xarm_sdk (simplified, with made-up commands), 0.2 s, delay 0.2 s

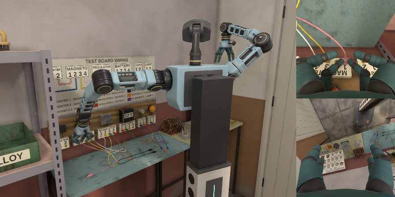R 266 -392 625, 0 0 -100, 0 100 0, 112, tips 19 -66 131, 19 66 131, -19 66 131, -19 -66 131. L 339 611 148, 34 11 -93, -30 95 0, 29, tips 19 23 109, 19 -23 109, -19 -11 133, -19 11 133. Base. Camera -946 686 692, 90 -37 -22, -38 -93 -1
right.set_servo_cartesian([265.6, -392.0, 624.7, 179.9, -0.1, -180.0])
right.set_gripper_position(850)
right.move_thumb(18.6, -65.8, 131.2)
right.move_index(18.6, 65.7, 131.2)
right.move_middle(-18.6, 65.7, 131.2)
right.move_ring(-18.6, -65.7, 131.2)
left.set_servo_cartesian([339.4, 610.6, 148.0, -180.0, 21.0, -162.4])
left.set_gripper_position(223)
left.move_thumb(18.6, 22.7, 109.1)
left.move_index(18.6, -22.9, 109.1)
left.move_middle(-18.6, -11.1, 132.9)
left.move_ring(-18.6, 11.2, 133.1)
base.move(0.0, 0.0, 0.0)

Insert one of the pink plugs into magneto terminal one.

left.set_servo_cartesian([346.0, 611.1, 131.7, -180.0, 21.0, -162.4])
left.set_gripper_position(228)
left.move_thumb(18.6, 23.2, 109.1)
left.move_index(18.6, -23.7, 108.9)
left.move_middle(-18.6, 6.3, 124.9)
left.move_ring(-18.6, -6.8, 124.9)
base.move(-0.1, 0.0, 0.0)
